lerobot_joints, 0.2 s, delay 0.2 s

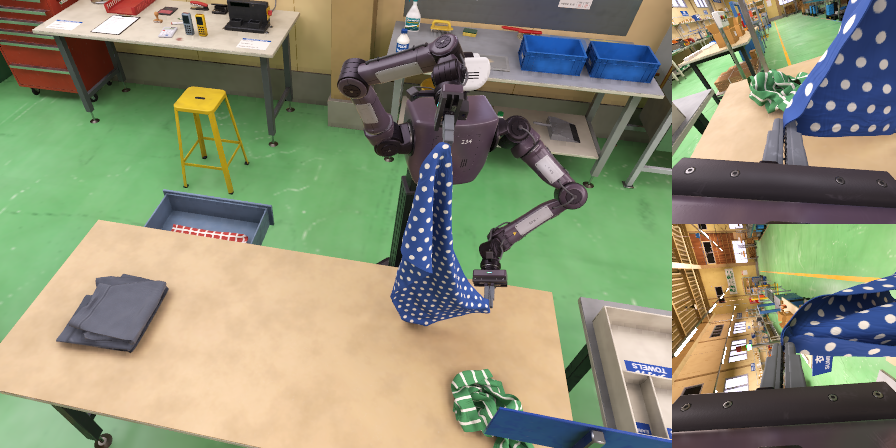R joints 169 29 -112 88 -81 -3 62, 536 -198 1617, 94 -21 -25, -25 5 -97, 2. L joints 52 42 -115 104 55 -36 -147, 534 78 927, 92 -29 -25, -37 -86 -35, 2. Torso joints 797. Base. Camera 1354 -541 2217, -69 8 -72, 10 99 1
{"right_j1.pos": 168.6, "right_j2.pos": 29.2, "right_j3.pos": -111.5, "right_j4.pos": 88.0, "right_j5.pos": -80.8, "right_j6.pos": -3.0, "right_j7.pos": 61.9, "right_grip.pos": 2, "left_j1.pos": 52.5, "left_j2.pos": 42.4, "left_j3.pos": -114.6, "left_j4.pos": 103.8, "left_j5.pos": 55.5, "left_j6.pos": -35.8, "left_j7.pos": -147.2, "left_grip.pos": 2, "t1.pos": 796.6, "forward.pos": 0.0, "left.pos": 0.0, "turn_left.pos": 0.0}

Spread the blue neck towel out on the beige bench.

{"right_j1.pos": 169.4, "right_j2.pos": 40.6, "right_j3.pos": -112.7, "right_j4.pos": 95.7, "right_j5.pos": -79.6, "right_j6.pos": -3.0, "right_j7.pos": 57.6, "right_grip.pos": 4, "left_j1.pos": 59.6, "left_j2.pos": 57.4, "left_j3.pos": -116.5, "left_j4.pos": 115.5, "left_j5.pos": 47.5, "left_j6.pos": -36.8, "left_j7.pos": -153.0, "left_grip.pos": 0, "t1.pos": 796.9, "forward.pos": 0.0, "left.pos": -0.1, "turn_left.pos": 0.0}
